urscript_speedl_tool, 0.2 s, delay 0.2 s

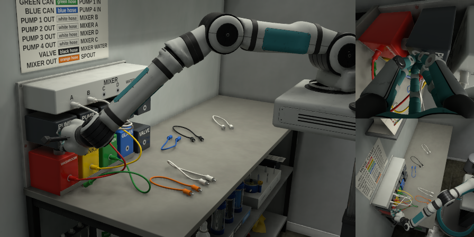R -323 446 1202, -51 39 76, 58 -49 65, 5, tips 0 -9 148, 12 -3 149, 6 8 152, -7 9 150, -11 -3 151. Base. Camera 641, 1 29 96, 100 -3 0

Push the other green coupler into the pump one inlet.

speedl(in_tool([-0.002, -0.003, 0.002, 0.13, 0.35, -0.01]), a=5)
rq_move(255)
set_thumb([0.000, 0.017, -0.005])
set_index([-0.002, -0.001, -0.019])
set_middle([-0.010, -0.011, -0.009])
set_ring([0.006, -0.011, -0.007])
set_little([0.016, 0.010, -0.004])
set_base([0.000, 0.000, 0.00])
